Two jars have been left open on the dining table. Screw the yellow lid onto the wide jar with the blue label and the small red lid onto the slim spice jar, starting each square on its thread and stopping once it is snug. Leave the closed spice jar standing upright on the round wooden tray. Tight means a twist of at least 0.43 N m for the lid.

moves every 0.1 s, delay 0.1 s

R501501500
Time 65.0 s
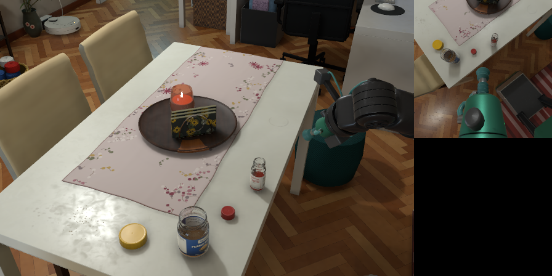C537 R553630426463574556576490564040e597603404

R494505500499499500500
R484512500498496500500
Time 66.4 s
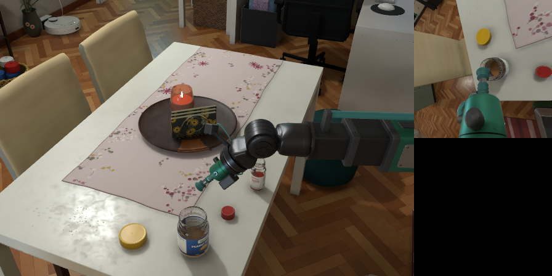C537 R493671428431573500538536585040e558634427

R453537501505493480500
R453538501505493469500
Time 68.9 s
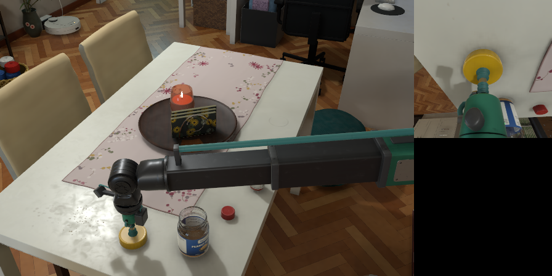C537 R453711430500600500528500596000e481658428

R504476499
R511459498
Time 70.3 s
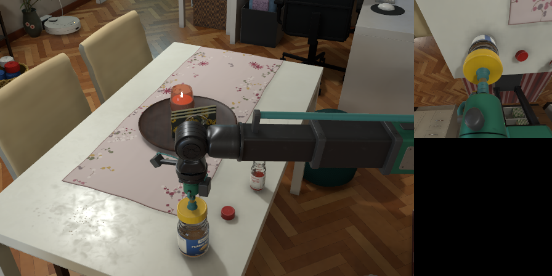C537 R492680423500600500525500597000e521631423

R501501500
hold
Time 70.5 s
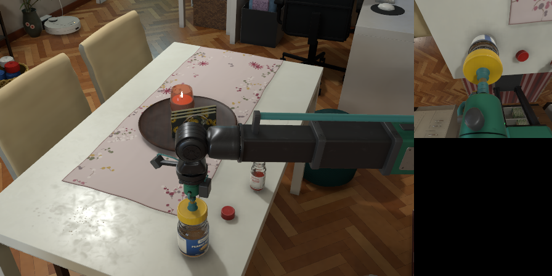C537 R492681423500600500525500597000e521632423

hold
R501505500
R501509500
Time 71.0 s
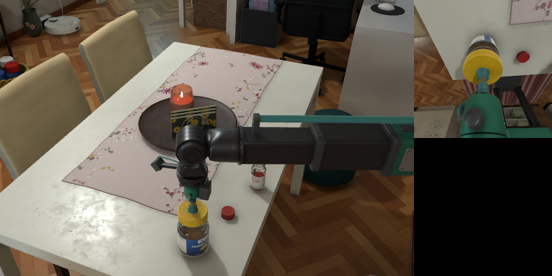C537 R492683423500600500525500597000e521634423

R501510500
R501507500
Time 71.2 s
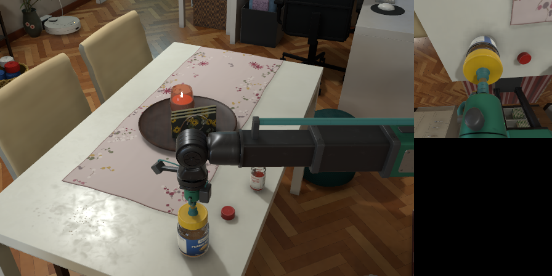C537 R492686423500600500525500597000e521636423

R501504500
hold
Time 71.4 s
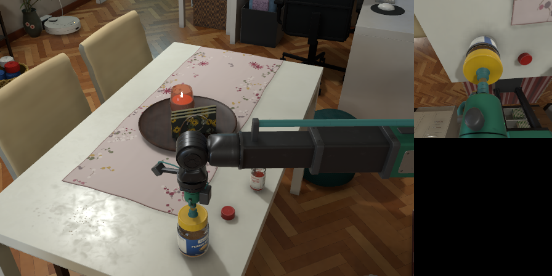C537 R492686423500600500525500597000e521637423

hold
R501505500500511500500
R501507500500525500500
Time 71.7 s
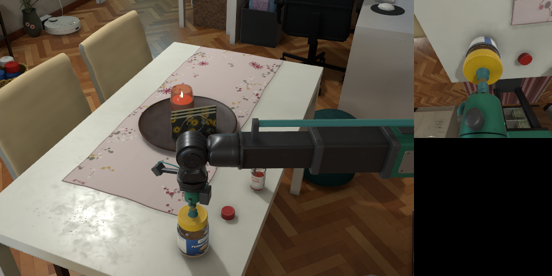C537 R492686423500600500524500597000e521637423

R501509499500538500500
R501510499500546500500
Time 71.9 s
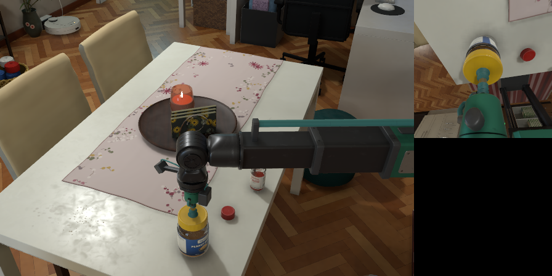C537 R492687423500600500541500591000e521637423

R501511499500549500500
R501512500500551500500
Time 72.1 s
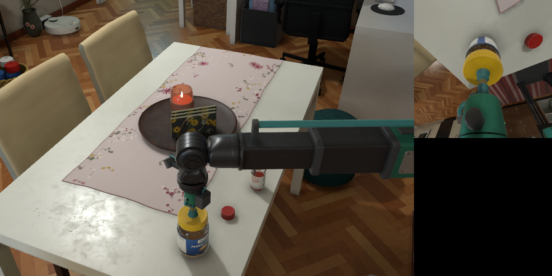C537 R492687423499600500569500573000e521638423

R501511500500552500500
R501511500500552500500
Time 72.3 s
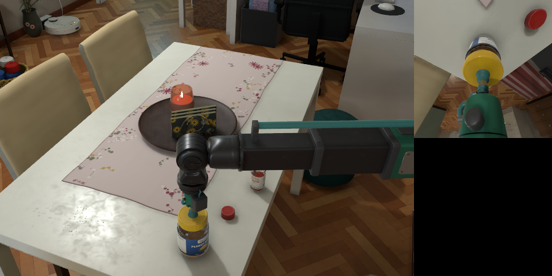C537 R492688423499600500590501543000e521638423

R501511500500552500500
R501511500500552499500
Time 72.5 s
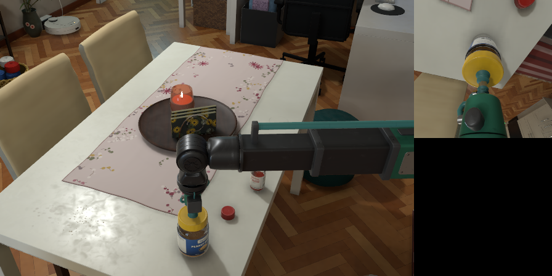C537 R492688423499600500600501506000e521639423

R501512500500552499500
R501512500500551500500
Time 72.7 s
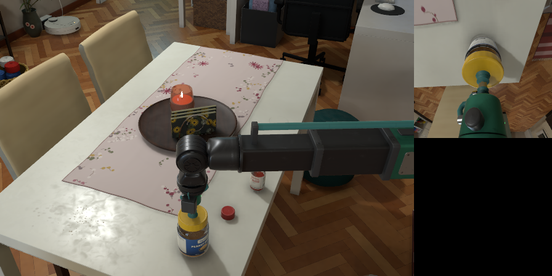C537 R492689423500600500595500468000e520639423

R501513500500551500500
R501513500500551500500
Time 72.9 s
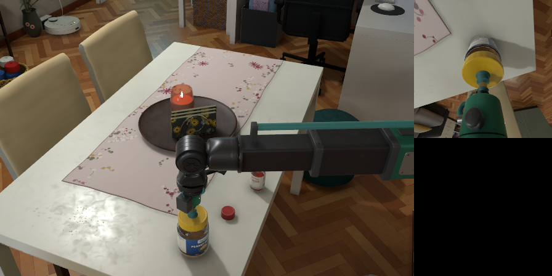C537 R492689423500600500576500436000e520639423

R501514500500551500500
R501514500500553500500
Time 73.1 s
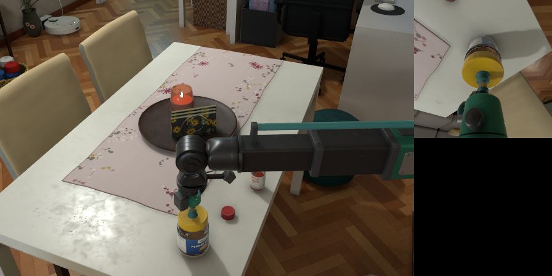C537 R492689423500600500548500412000e520639423

R501514500500552499500
R501515500499550499500
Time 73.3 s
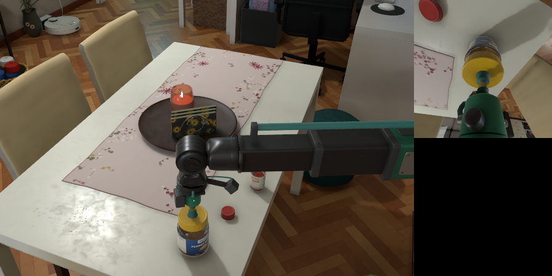C537 R492689423500600500511500401000e520639423

R501515500500539500500
R501515500500526500500
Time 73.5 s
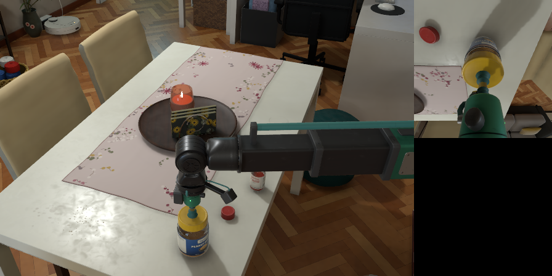C537 R492689424500600500475500403000e520639423

R501515500500520499500
R501515500500518499500
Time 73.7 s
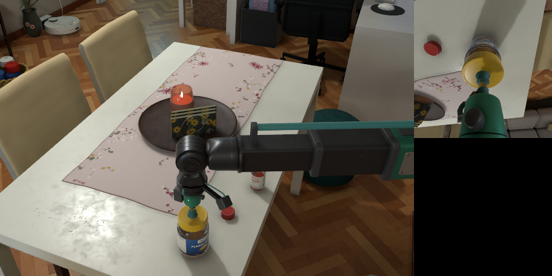C537 R492689424500600500456500410000e520640423

R501515500500517500500
R501515500500518500500
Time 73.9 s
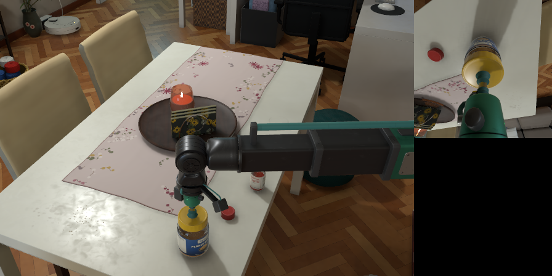C537 R492689424500600500445500417000e520640423

R501515500500516499500
R501515500500510499500
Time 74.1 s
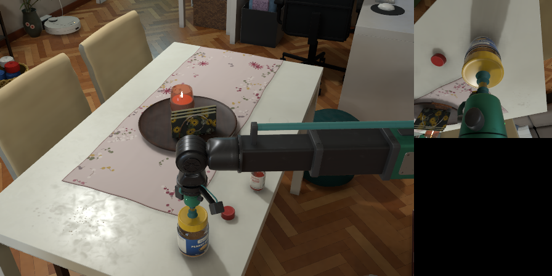C537 R492689424500600500434500425000e520640423

hold
hold
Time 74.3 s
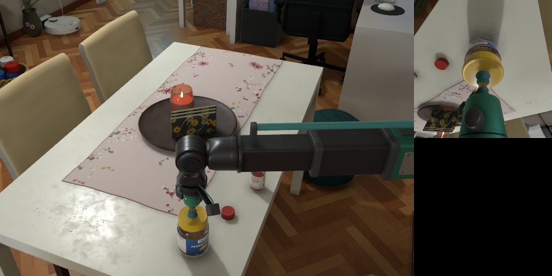C537 R492689424500600500429500430000e520640423

R501517500500521500500
R500518500500543500500
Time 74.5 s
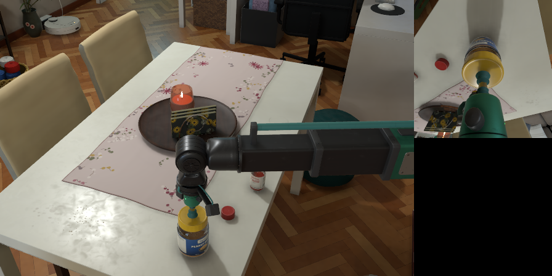C537 R492689424500600500428500430000e520640423

R500519500500550499500
R500519500500552499500
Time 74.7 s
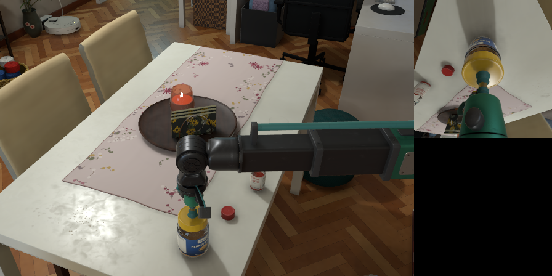C537 R492689424500600500411500455000e520640423

R500519500500552500500
R500519499500552500500
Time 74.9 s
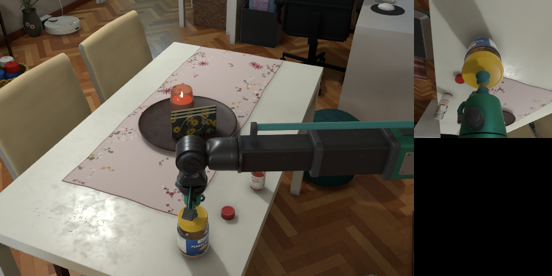C537 R492689424500600500400500491000e520640423

R500519499499548499500
R500519499500531499500
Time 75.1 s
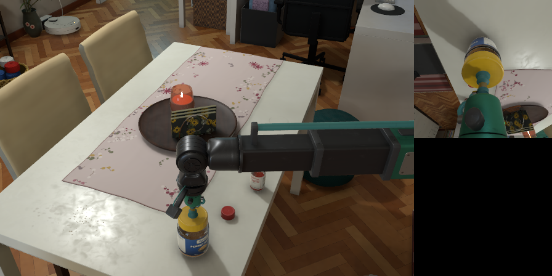C537 R492689424500600500404500528000e520640423

R500519500500516500500
R500519500500509500500
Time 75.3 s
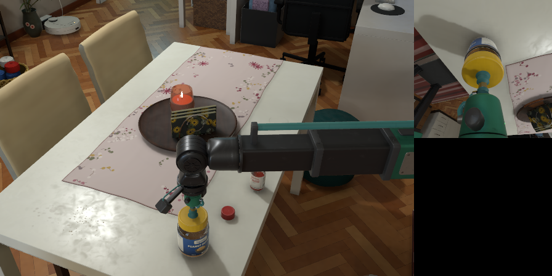C537 R492689424500600500413500549000e520640423

R500519499500507499500
R500519499500506499500
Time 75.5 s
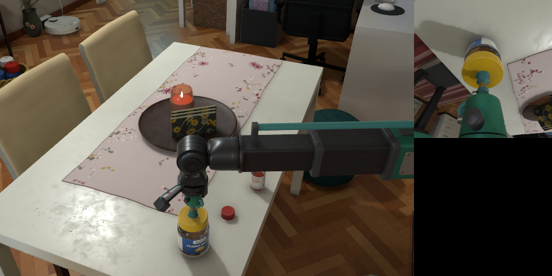C537 R492689424499600500416500554000e520640423

R500519499500506500500
R499519499500505500500
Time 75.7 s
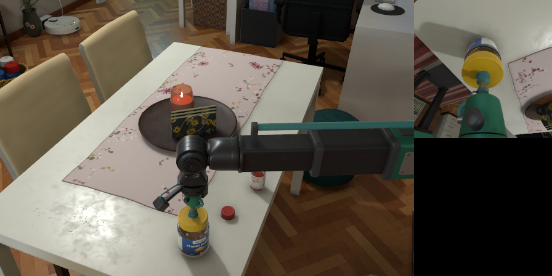C537 R492689424500600500418500557000e520640423

hold
hold
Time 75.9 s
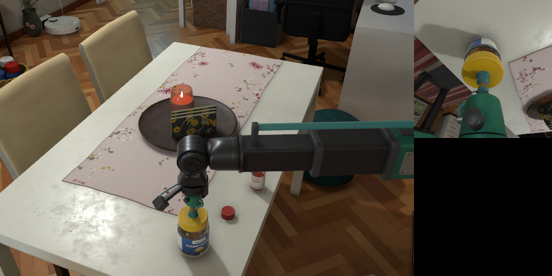C537 R492689424499600500419500559000e520640423

R499515499500502499530
R499511499
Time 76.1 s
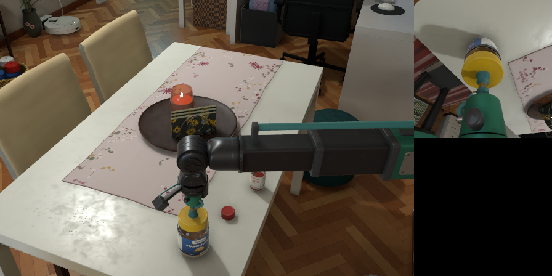C537 R492689424499600500419500559000e520640423

R499506499
R499499499
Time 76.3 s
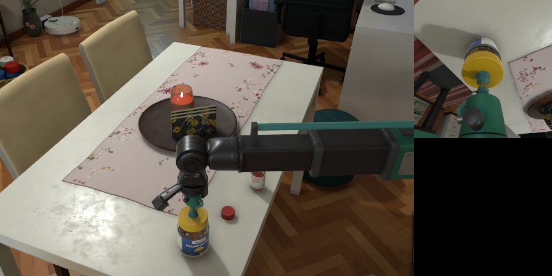C537 R492689424500600500419500559000e520640423

R500492499
R500486499500500500500
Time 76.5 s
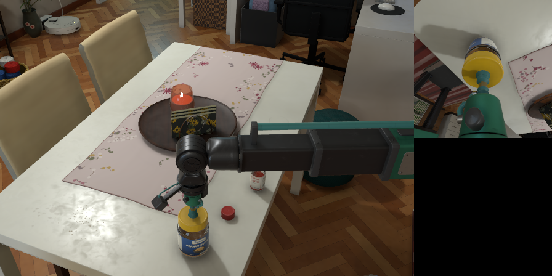C537 R492689424500600500420500560040e520639423

R501486501500492500500
R503486503500481501500
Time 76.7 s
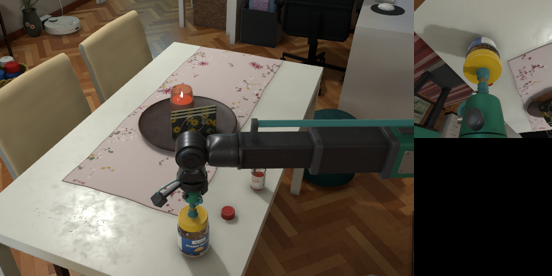C537 R492686424500600500420500560040e520636423

R508485508501468505500
R513484513502458509500
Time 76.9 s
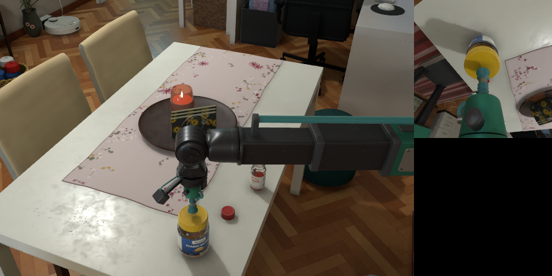C537 R493682425499600500410499543040e523632425

R517488517505454513500
R519495519508454517500
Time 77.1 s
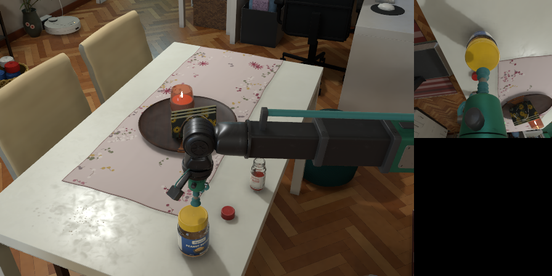C537 R495679427493600500402493520040e526630426

R519503520510456517500
R518509520513455515500
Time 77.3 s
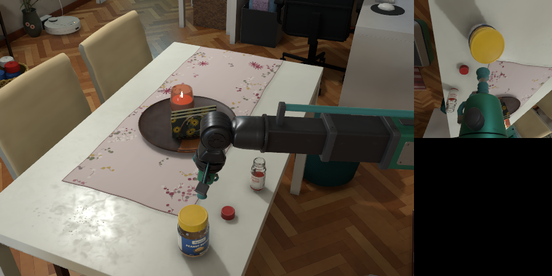C537 R499678431481598501403481485040e536630429

R516515518516454511500
R516518517518455505500
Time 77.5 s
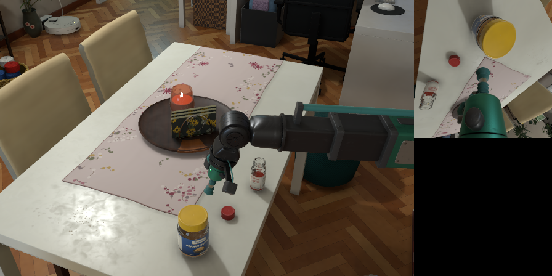C537 R502679436469595501416473452040e546633433

R514520515518455499500
R513523514517454495500
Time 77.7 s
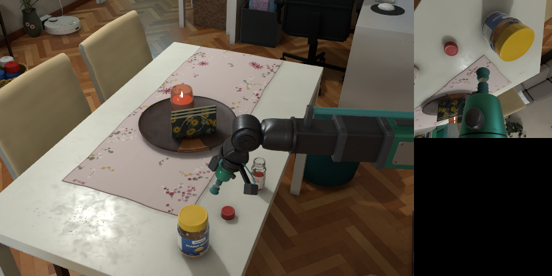C537 R506683440464593502439478424040e551637436

R512524513515454491500
R512524512513455486500
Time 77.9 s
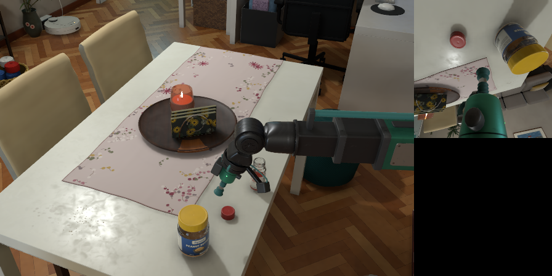C537 R508688443466594502468491406040e553641438

R510524511510455483500
R509524510507454482500
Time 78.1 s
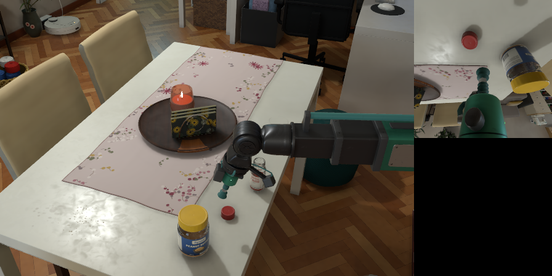C537 R511693446475597502501502400040e551644441

R508524508504455483500
R507521506502461489500
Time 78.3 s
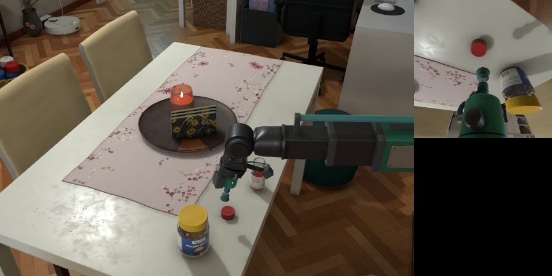C537 R513698448489599501536505407040e547647443

R505518504501469494500
R503513502500477497500
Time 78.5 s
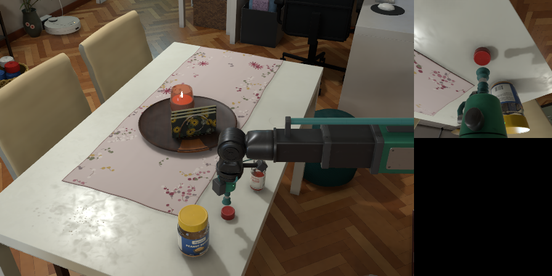C537 R514703449498600500562502422040e543651445

R501508501500486499500
R501504500500494500500
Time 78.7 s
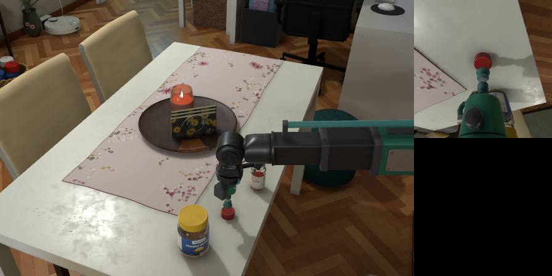C537 R515706450500600500575500434040e543653446

hold
hold
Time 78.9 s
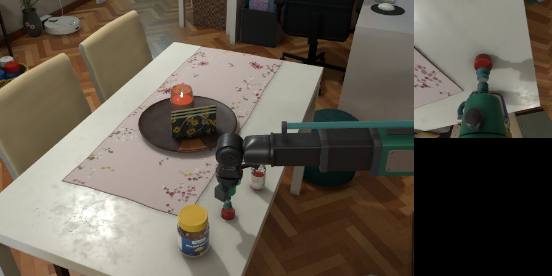C537 R515707450500600500579500438040e543654446

R502504500500500500460
R503508500
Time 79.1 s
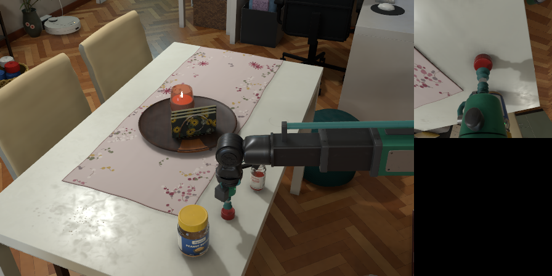C537 R515707450500600500579500438040e543654446

R502509500
R501508500
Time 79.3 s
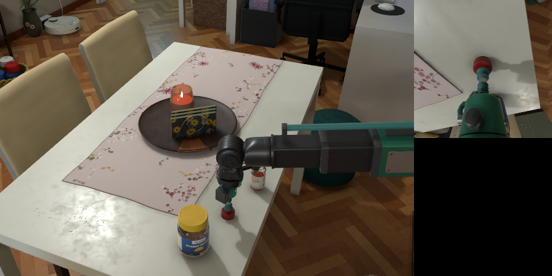C537 R515709450501600500579499439040e543656446

R500507500
R500506500
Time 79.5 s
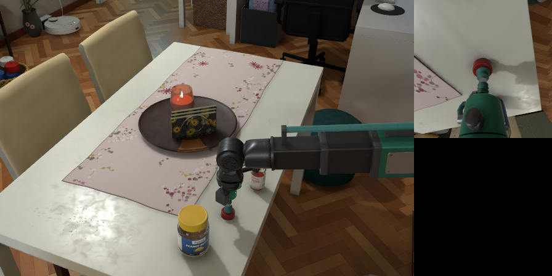C537 R515710450500600500579500439000e543657446

hold
hold
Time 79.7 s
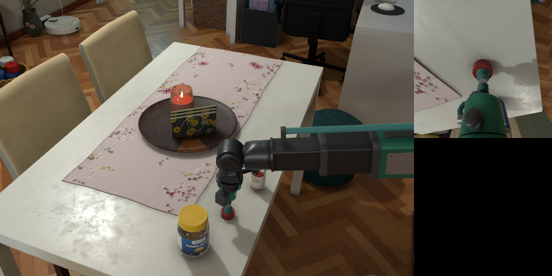C537 R515711450500600500579500439000e543658446

hold
hold
R502490500500491500500
